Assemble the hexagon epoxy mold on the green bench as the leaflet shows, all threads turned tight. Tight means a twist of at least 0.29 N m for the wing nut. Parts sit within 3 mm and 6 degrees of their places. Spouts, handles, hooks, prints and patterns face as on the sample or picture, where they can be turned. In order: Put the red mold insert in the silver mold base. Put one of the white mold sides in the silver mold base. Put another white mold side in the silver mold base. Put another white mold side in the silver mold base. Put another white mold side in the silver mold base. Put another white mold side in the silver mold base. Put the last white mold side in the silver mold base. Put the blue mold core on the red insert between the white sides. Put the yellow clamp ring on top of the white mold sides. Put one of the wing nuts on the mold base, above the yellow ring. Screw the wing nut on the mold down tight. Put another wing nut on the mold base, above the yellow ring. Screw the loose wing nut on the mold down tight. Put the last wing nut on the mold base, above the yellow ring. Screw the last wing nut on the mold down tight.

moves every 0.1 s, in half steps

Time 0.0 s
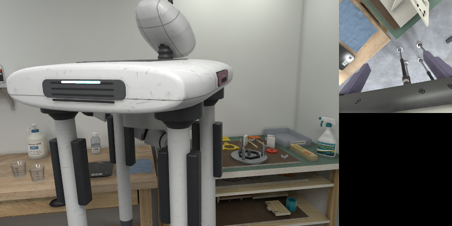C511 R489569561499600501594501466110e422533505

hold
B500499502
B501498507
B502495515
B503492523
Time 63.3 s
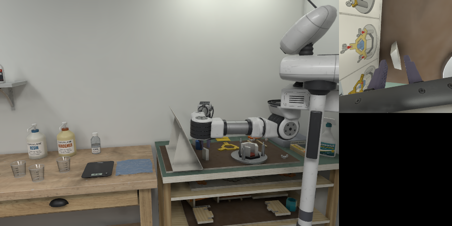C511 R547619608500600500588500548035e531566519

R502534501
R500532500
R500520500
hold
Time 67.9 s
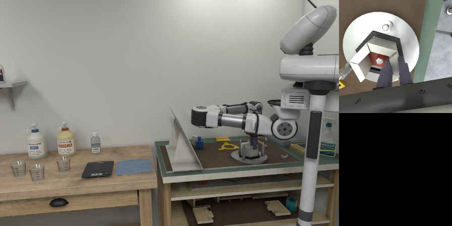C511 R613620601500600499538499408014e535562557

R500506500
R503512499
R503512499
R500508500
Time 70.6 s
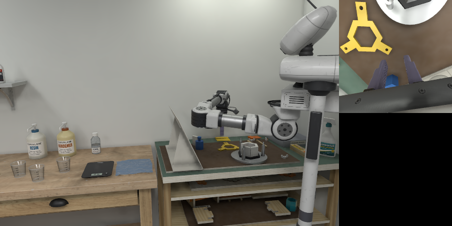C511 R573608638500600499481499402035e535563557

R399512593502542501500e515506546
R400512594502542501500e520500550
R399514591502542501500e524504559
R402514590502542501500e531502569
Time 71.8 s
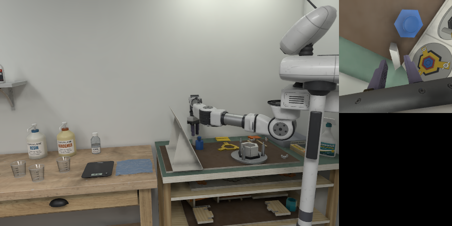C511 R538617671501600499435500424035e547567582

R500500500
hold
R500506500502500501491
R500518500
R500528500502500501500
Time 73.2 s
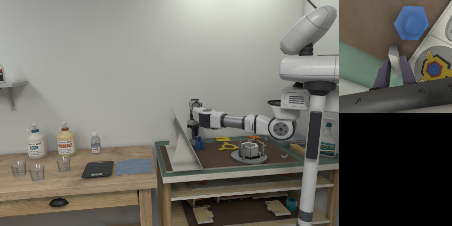C511 R538624671500600501435501424014e546570581

hold
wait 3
R501486498500498500500
R504468497500496500500
R508438493502492501500e494464490
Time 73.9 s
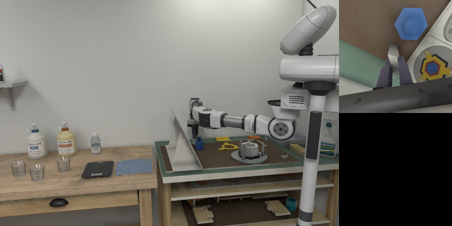C511 R538621671500600501436501423014e546569580

R512418488500486500500e495454488
R515412483500482500500e493454483
R523424480498478499500e495464484
R529448472500470500500e486478473
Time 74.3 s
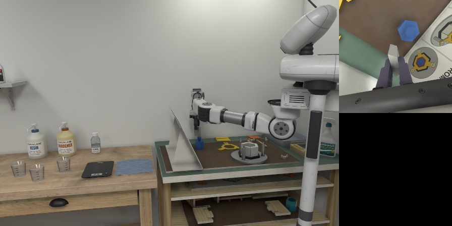C511 R541605668499600501445501417014e545561577

R542468460500458500500e480488463
R560482442500442500500e473494451
R576488428498426499500e471496441
R586494415499412497500e471498437
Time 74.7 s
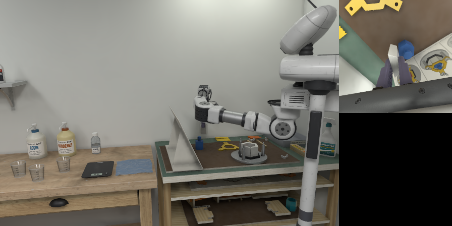C511 R553601657499600501480501402014e540559568

R591496411501406498500e475496438
R594500408500406500500e479494443
R595500411498406499500e485486453
R596500409499404497500
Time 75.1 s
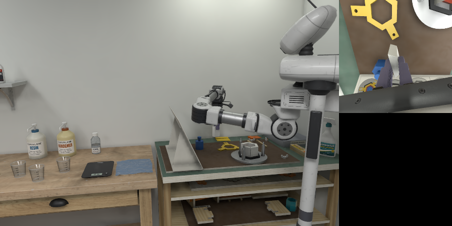C511 R571600639498600502542502409014e535557557

R596498409499404497500
R593498410500406500500e495474469
R592500414498408499500e499464475
R580504424498420499500
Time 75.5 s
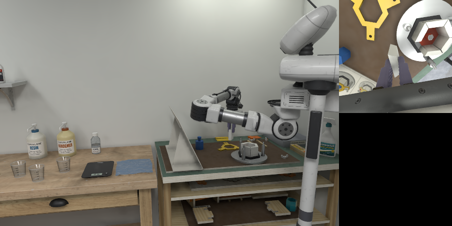C511 R589601621498600501588502453014e534552550

R566508439499434497500
R545512460501456498500
R527516477501474498500
R512512490500488500500
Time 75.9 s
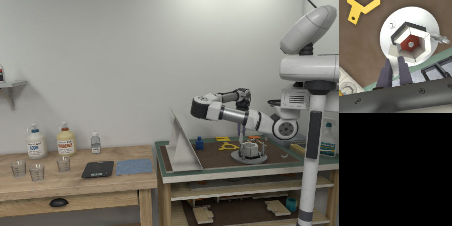C511 R599603611499600501599502485014e535549548

hold
hold
hold
R502510501
R504524502
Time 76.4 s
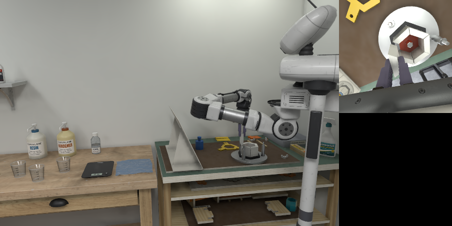C511 R600604611498600501599502488014e535550549

R504540500
R502548501e496518503
R500550500e496518500
R502546501e496516503
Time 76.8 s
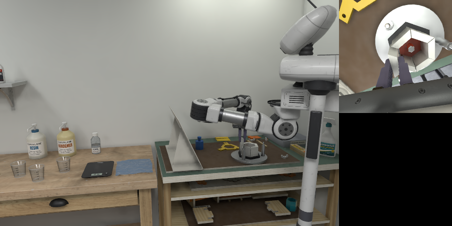C511 R600613611499600501599501487014e534553550

R504536500
R504524500
R503514499
R501510498
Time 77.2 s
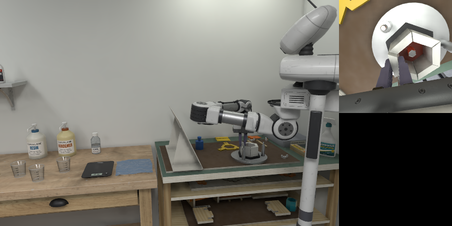C511 R601619611499600501599501487014e534556551

hold
hold
hold
R499506502
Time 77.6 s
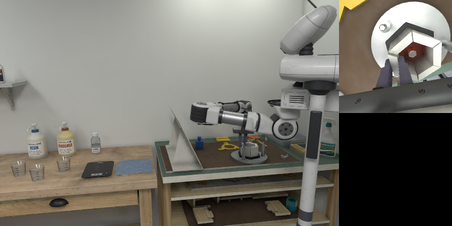C511 R601619611499600501599501487014e534556551

R499512502
R500514500
R500510500
R500506500
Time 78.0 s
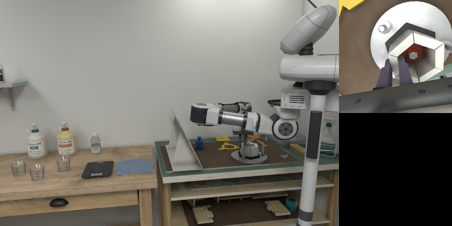C511 R601621611499600501599501487014e534557551

hold
hold
R500506500500500500510
R500506500500500500508
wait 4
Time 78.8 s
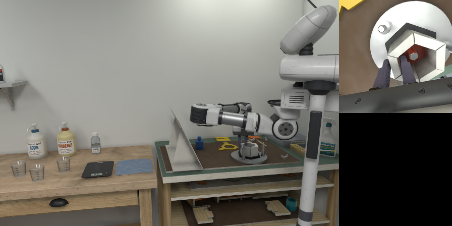C511 R601622611499600501599501487022e534558551

hold
hold
R500486500
R500470500500500500522
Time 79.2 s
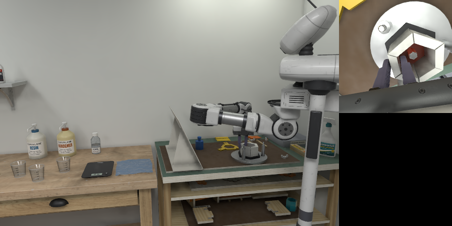C511 R601620611499600501599501487022e534557551

R496444503
R492430507
R472436520e502470487
R452456534498500499500e500480487
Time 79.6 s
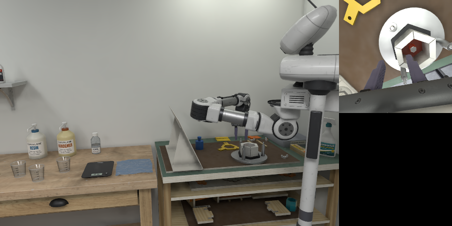C511 R597608614499600501599502487044e534552549

R425480552498498499500e498498490
R409496567e498510499
R399508573e499514506
R396510576e500516513
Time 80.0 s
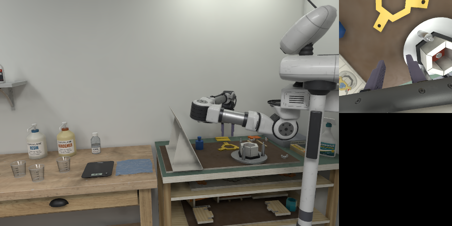C511 R582607625499600500599501488044e534553549

R396510576500498500500e503514521
R396512576e506514529
R396512576e508512538
R397512574e511512546
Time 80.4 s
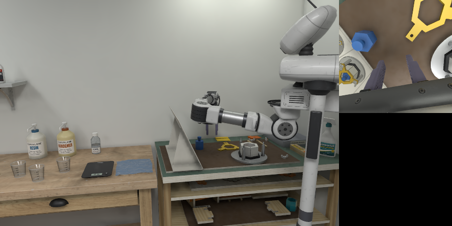C511 R559609642500600500599500489044e535556554

R406514569500498500500e513514546
R419520560e514516545
R443522543e511512532
R467520526501500503500
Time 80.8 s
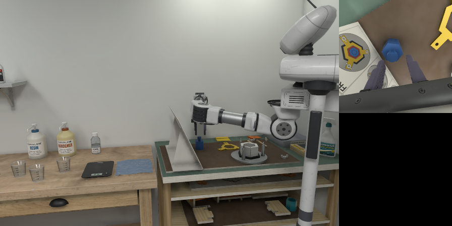C511 R544612653501600500600499490044e537558562

R486512511
hold
R500502500
hold
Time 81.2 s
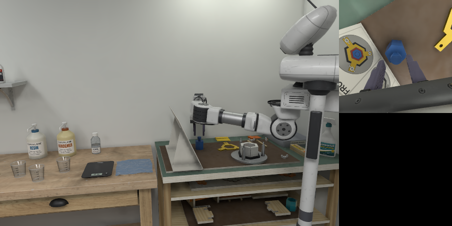C511 R543613653500600500600500490044e538559563

hold
R501510498502500501491
R502520496
R501526498
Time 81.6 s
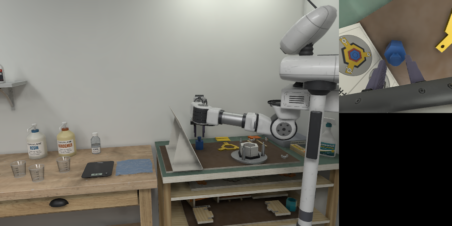C511 R543615653499600500599501490040e537560563

R500524500
R500516500
hold
hold
R500500500500500500484
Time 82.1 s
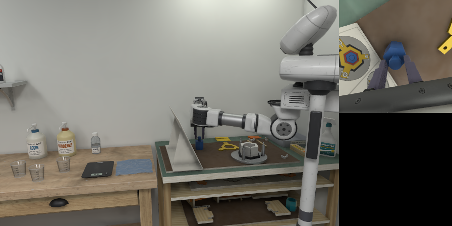C511 R543619653499600500600501490035e537562563

hold
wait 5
R500500500500500500494
hold
hold
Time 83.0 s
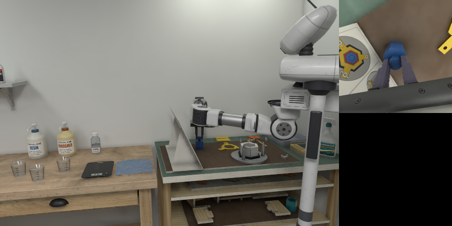C511 R543619653500600500599500490024e537562563

R506490496
R516478490
R538462477502502501500e495474479
R562452461500506500500e492470467
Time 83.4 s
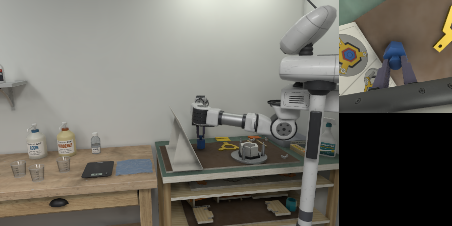C511 R547615651499600501599501490024e536560561

R582446447500508500500e492470467
R592448440498508499500e493472465
R600448438499510497500e495468469
R603450437499510497500e499468475
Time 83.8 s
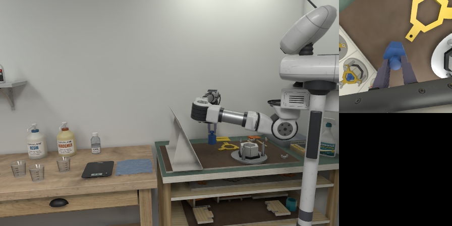C511 R564605639499600501599501484024e535554554

R602448434500510500500e501468480
R602450434498508499500e504470488
R602450434498508499500e505468494
R603458435498510499500e507468499
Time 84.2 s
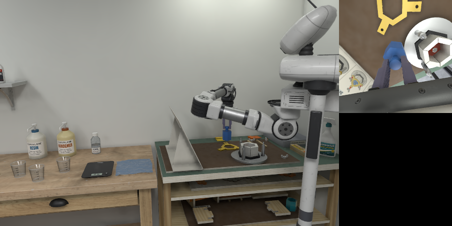C511 R584596626499600500598501478024e536548551

R597468439500510500500
R593484443499508497500
R584504448499506497500
R578522451499506497500e508492520
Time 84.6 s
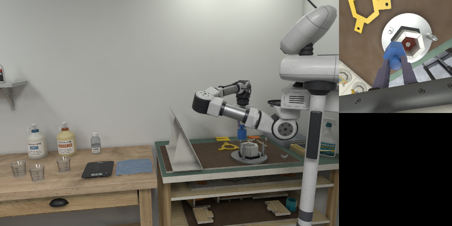C511 R602592614500600500596501473024e537544553

R554530467500506500500e506498519
R529528483e503504513
R509518495
hold
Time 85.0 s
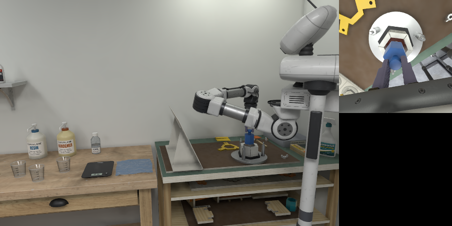C511 R610598610500600500595501470024e538544555

hold
hold
R502510501
R503522499
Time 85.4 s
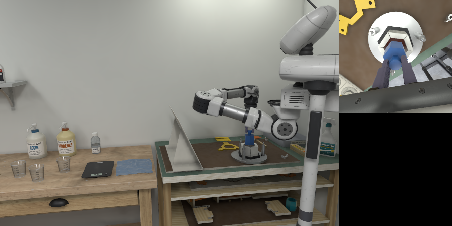C511 R610599610500600500595500470024e538544555

R503534499
R500538500
R500534500
R498524499
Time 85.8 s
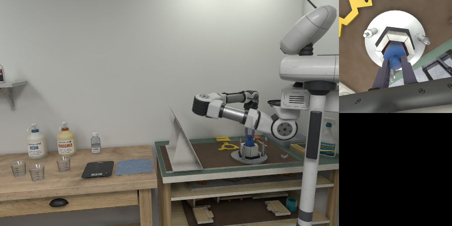C511 R610606610500600500595500470024e537548556

R500512500
R500508500
hold
hold
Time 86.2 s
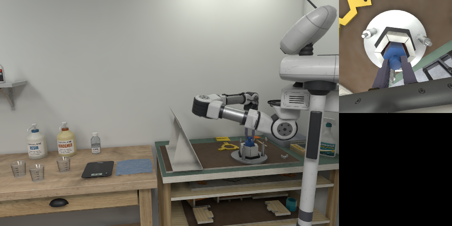C511 R610608610500600500595500470024e537549557

hold
R500508500
R500516500
R500522500
R500522500e499504502
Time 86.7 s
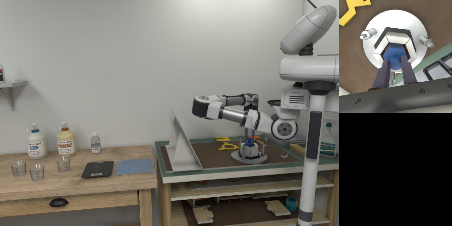C511 R610610610500600501595500470024e537550557

R500518500
R500512500
hold
hold
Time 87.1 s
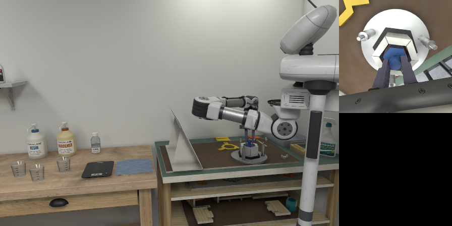C511 R610613610500600500595500470024e537551557

R500502500500500500512
hold
hold
hold
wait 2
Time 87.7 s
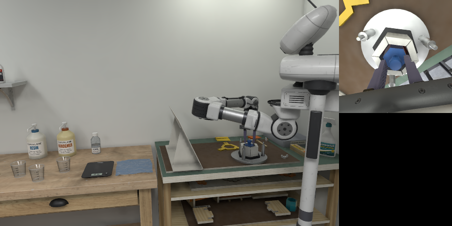C511 R610613610500600500595500470036e537551557

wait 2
R500486500
R499472502
R492460512
R484458528500502500500
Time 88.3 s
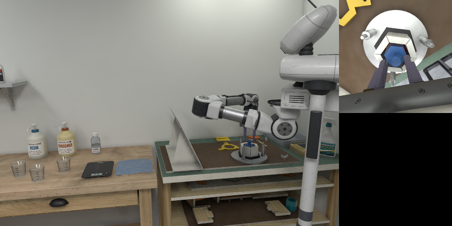C511 R610609611500600501595501470036e537549557

R468470556498504499500
R455488583498506499500e508502524
R444506600498508499500e512508535
R441514607500508500500
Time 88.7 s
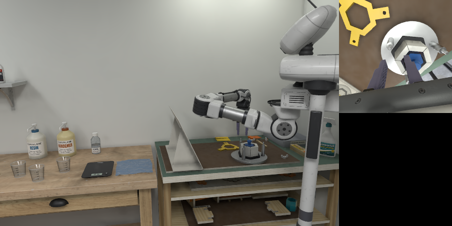C511 R602605625500600499594499466036e538549561

R442534605502508501500
R443552601502506501500
R447570594501506503500e515538546
R450580587501506503500e519538547
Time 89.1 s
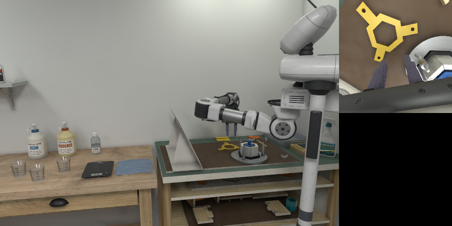C511 R592612643501600499593499463036e541556570

R458582575502506501500e516542539
R466576564502506501500e517542537
R477560542
R488542523
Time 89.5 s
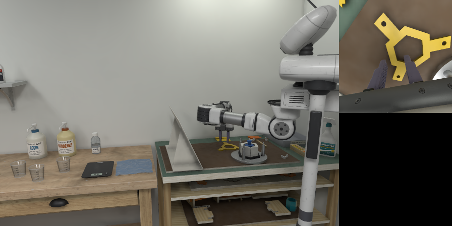C511 R583628658500600499591500459036e544564577

R496522509
hold
hold
hold
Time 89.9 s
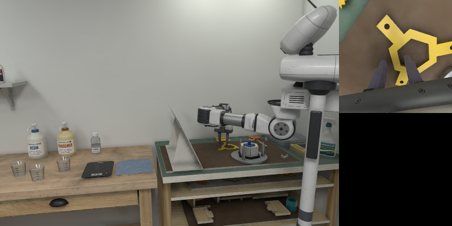C511 R583631659500600500591500459036e545566578

R498508499500500500491
R498516499503500499500
R498522499
R500520500
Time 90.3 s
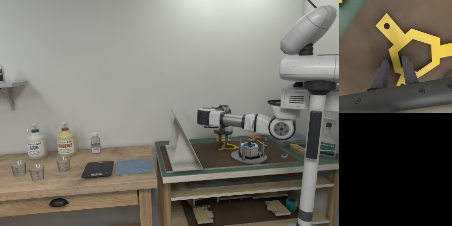C511 R582634659500600501591500459027e544567577

hold
R500504500
hold
R500500500500500500485
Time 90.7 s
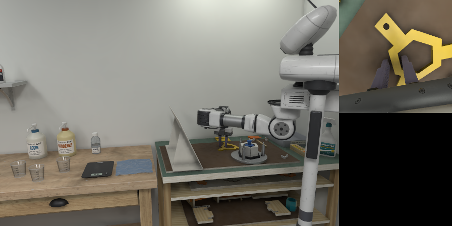C511 R582635659500600501591500459019e544568577

hold
R500500500
hold
R500500500500500500495
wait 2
R500484500
R501462498e499476497
